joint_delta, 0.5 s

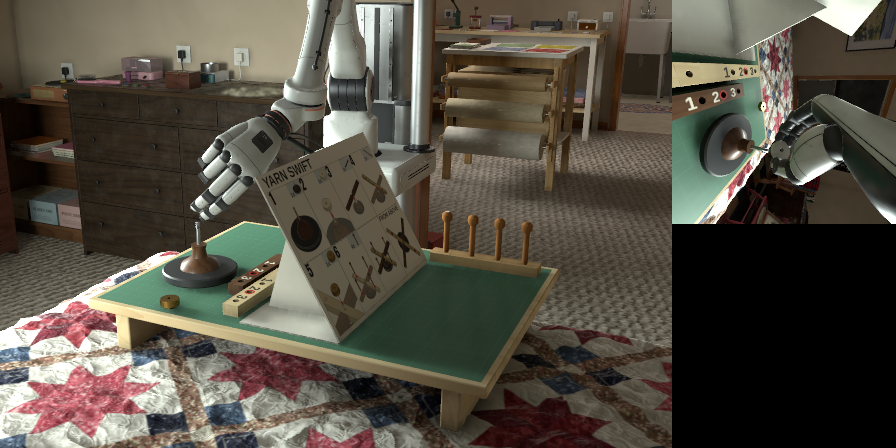R joints -15 29 102 -101 38 44, 769 18 921, 25 -70 -67, 94 34 -1, 31, tips 21 40 177, 34 92 178, 9 93 178, -14 61 80, -32 60 72. Torso joints 470. Base. Camera 1986 886 1348, -86 -41 -30, -43 90 0

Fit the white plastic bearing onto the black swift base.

R518470454703521381485t501509498i499496499m500495498r500500500l501500500 B500500500
